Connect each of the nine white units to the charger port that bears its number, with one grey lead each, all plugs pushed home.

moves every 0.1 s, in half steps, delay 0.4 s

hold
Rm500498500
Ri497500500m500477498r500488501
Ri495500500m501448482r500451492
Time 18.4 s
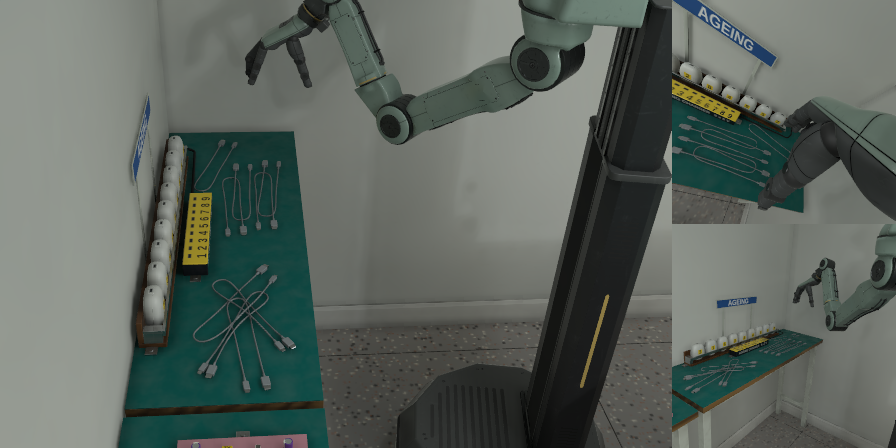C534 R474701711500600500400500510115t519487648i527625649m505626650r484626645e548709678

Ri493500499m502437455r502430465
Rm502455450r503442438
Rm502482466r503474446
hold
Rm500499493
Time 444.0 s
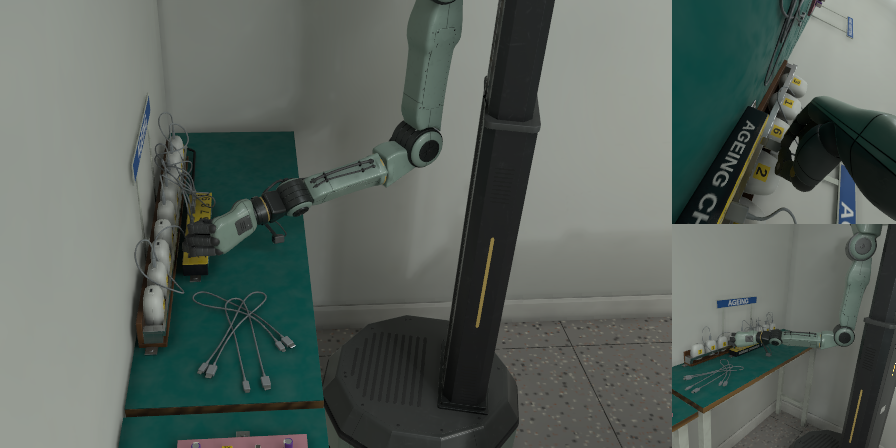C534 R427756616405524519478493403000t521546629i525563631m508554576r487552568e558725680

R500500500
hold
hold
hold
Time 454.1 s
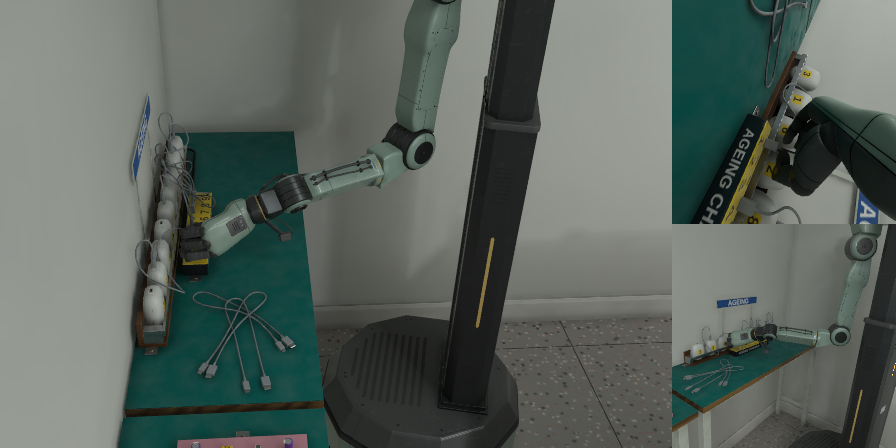C534 R428758616416541535462502408005t522539628i524574630m508552589r487549580e554725676

R562480469487506476500
R564486467477510463500
R558492470474510457500
R553500473474510455500t500498500i500502500
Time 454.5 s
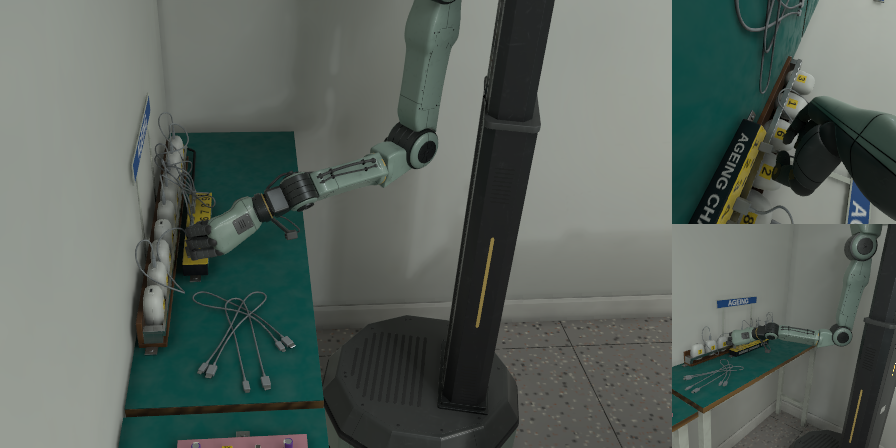C534 R434755613417543535462501408005t522539628i524574630m508552589r487549580e557725679

R547506473471510453500
R541508476471510453500
R537512479471512453500t500499501
R536516481473512453500
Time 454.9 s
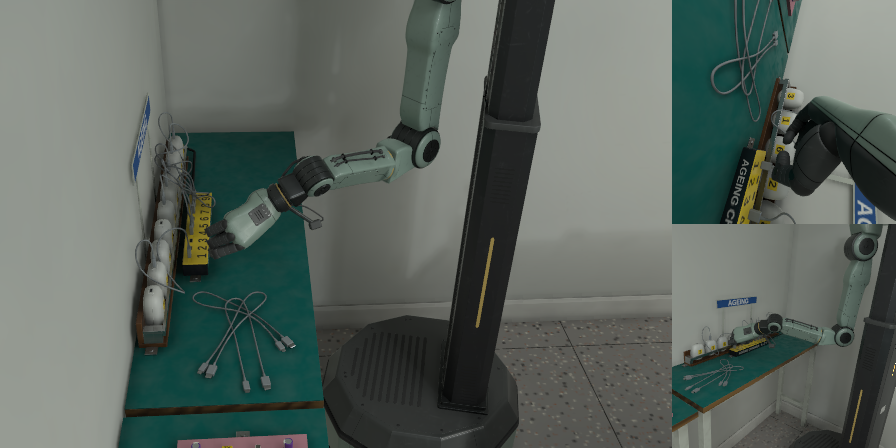C534 R450754605438573529454497411005t522539628i524574630m508552589r487549580e556725677

R532520482474510455500
R528524484472510455500
R526530486472510455500
R523532489474510457500
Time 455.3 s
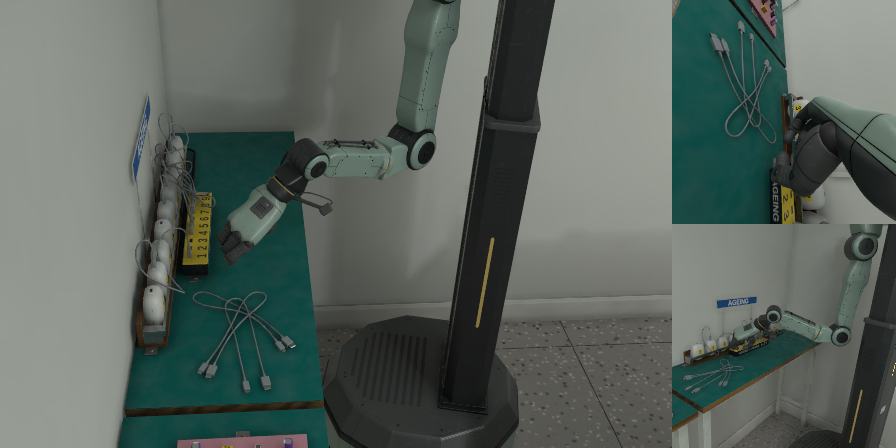C534 R460757601465592517447496415008t522537629i524576630m508552589r487549580e553725675

R515528492482508468500
R505520495487506482500
R502512500492502489500
R502506500497500494500
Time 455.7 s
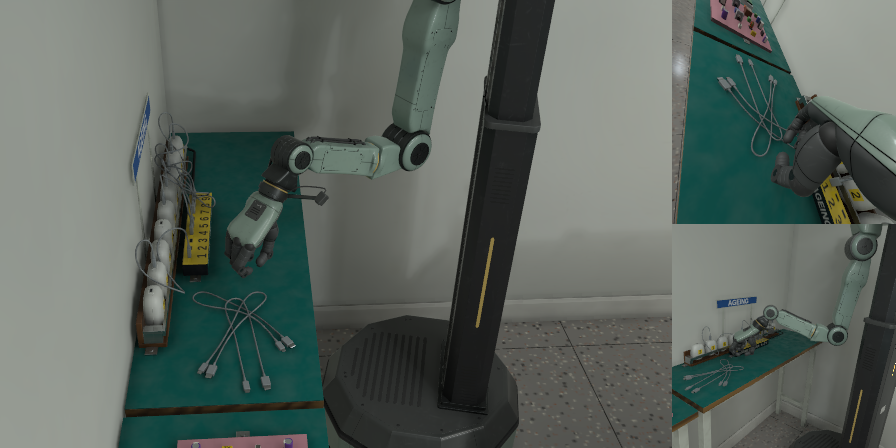C534 R468764596503600496439499421008t522537629i524576630m508552589r487549580e550725674

hold
R500502500
hold
hold
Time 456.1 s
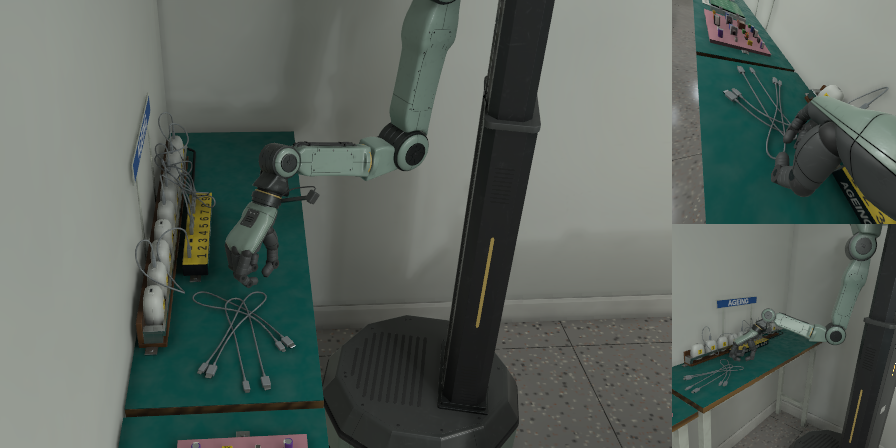C534 R470767595513599489437500423008t522537629i524576630m508552589r487549580e549724674

hold
R502506502498510498500
R504514501498518498500
R506522499500516500500
R504528497500510500500
R502530500500506500500
